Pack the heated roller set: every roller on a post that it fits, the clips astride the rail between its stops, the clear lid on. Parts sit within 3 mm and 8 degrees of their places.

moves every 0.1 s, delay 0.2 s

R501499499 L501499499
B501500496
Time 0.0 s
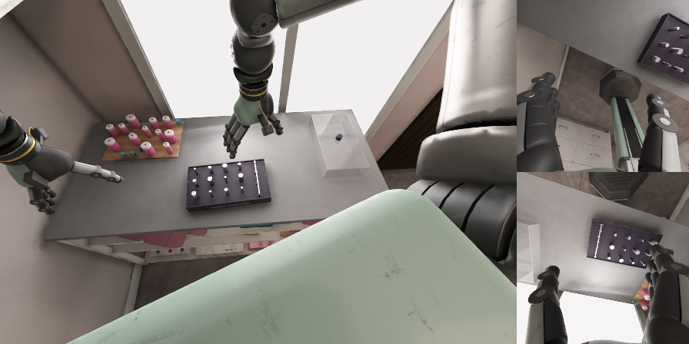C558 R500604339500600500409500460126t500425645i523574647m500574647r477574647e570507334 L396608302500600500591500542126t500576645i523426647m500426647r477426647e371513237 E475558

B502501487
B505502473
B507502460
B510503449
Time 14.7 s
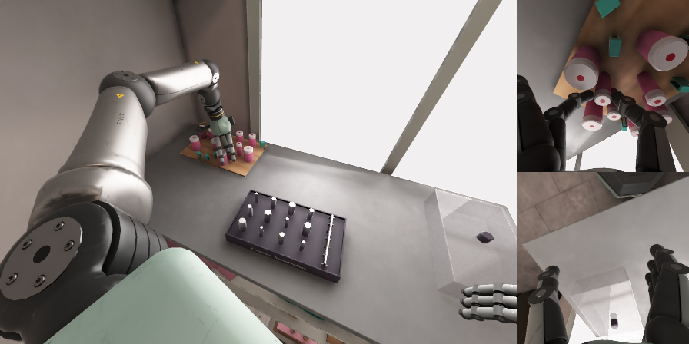C544 R615609261500600499424500565126t500425645i523574647m500574647r477574647e628516192 L471628420521598500492502600024t500521645i523398630m500480646r477398630e434544350 E540544

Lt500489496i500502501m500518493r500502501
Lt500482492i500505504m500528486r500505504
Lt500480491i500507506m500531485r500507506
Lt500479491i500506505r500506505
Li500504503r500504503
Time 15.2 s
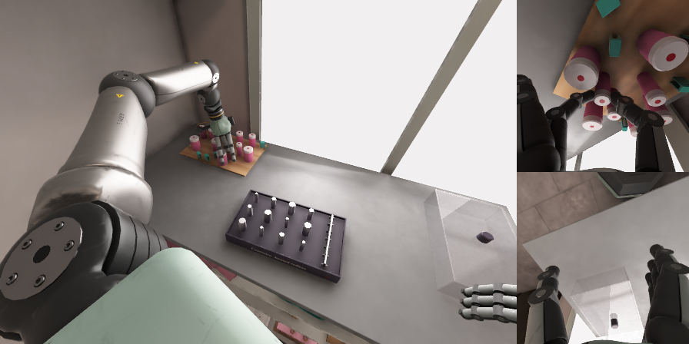C544 R615609261500600499424500565126t500425645i523574647m500574647r477574647e628516192 L471628420521598500492502600018t500518645i523404635m500482646r477404635e434544350 E540544

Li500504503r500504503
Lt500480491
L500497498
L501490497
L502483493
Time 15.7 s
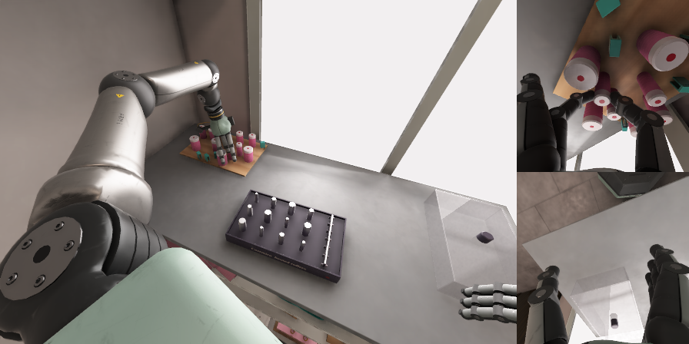C544 R615609261500600499424500565126t500425645i523574647m500574647r477574647e628516192 L471628420521598500492502600018t500518644i523410639m500482646r477410639e434544350 E540544

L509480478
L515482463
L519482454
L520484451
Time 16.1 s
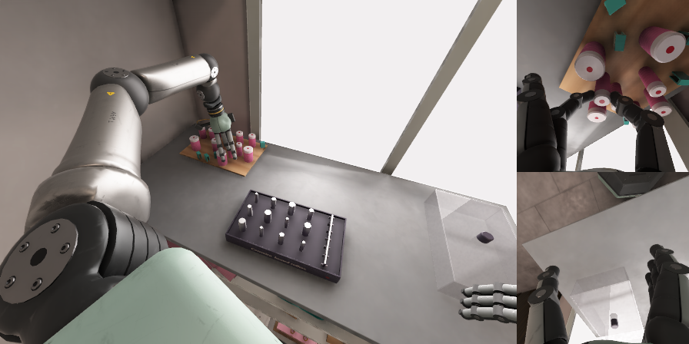C544 R615609261500600499424500565126t500425645i523574647m500574647r477574647e628516191 L472623416521598500491502600018t500518644i523411640m500482646r477411640e429542348 E540544

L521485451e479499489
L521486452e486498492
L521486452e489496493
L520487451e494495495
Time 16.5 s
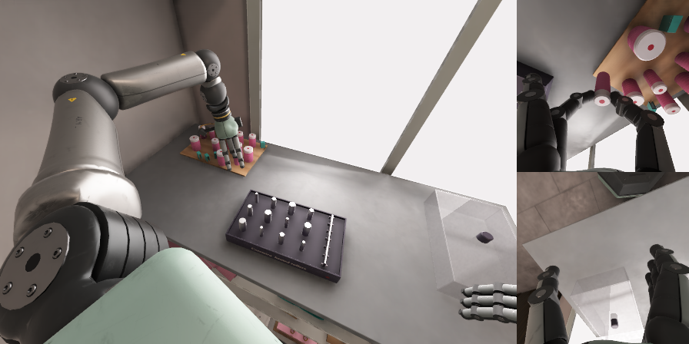C543 R615609261500600499424500565126t500425645i523574647m500574647r477574647e629516192 L481617396521598501491501600018t500518644i523411640m500482646r477411640e417542343 E540544

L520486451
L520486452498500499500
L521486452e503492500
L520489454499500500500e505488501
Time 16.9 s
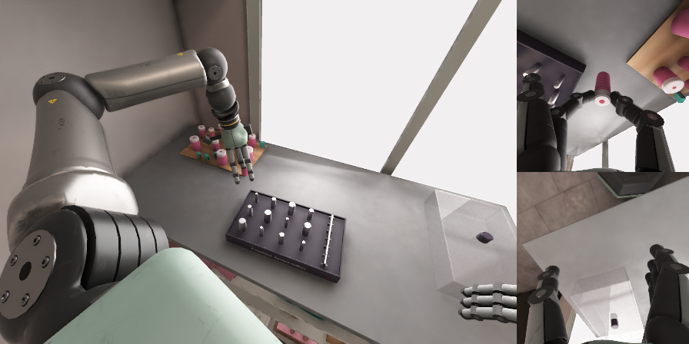C543 R615609261500600499424500565126t500425645i523574647m500574647r477574647e628516192 L490611376520598501491501600018t500518644i523411640m500482646r477411640e412541340 E540544

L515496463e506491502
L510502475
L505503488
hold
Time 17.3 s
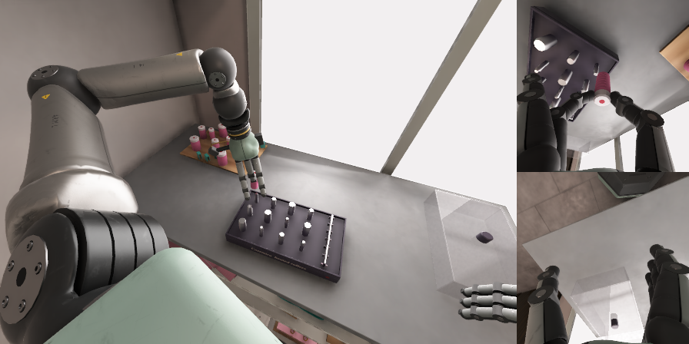C543 R615609261500600499424500565126t500425645i523574647m500574647r477574647e628516192 L498607358521598501491501600018t500518644i523411640m500482646r477411640e413538340 E540544

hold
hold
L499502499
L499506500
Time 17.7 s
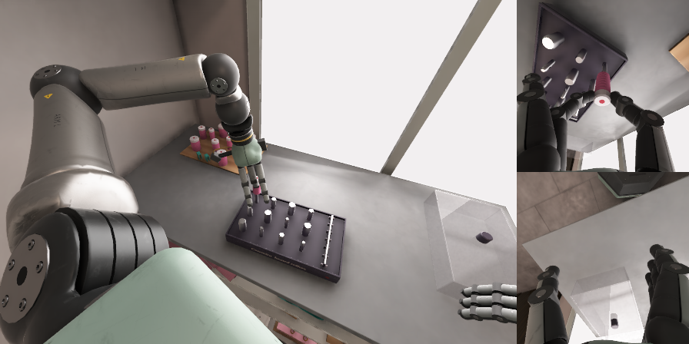C543 R615609261500600499424500565126t500425645i523574647m500574647r477574647e629516192 L499608355521598500491502600018t500518644i523411640m500482646r477411640e413538340 E540544

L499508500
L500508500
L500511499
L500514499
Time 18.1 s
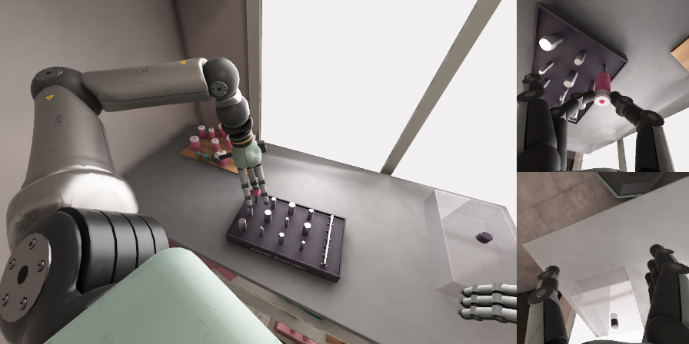C543 R615609261500600499424500565126t500425645i523574647m500574647r477574647e629516192 L499611355521598500491502600018t500518644i523411640m500482646r477411640e413539340 E540544

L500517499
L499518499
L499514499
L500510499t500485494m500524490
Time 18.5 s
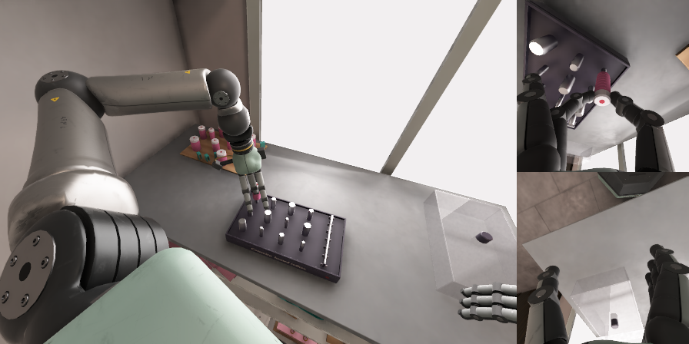C543 R615609261500600499424500565126t500425645i523574647m500574647r477574647e629516192 L499618355521598500491502600018t500518644i523411640m500482646r477411640e413542341 E540544

L500505499t500495498m500508497
L500502499t500501500m500500501
L500500499m500499500
Lt500501500
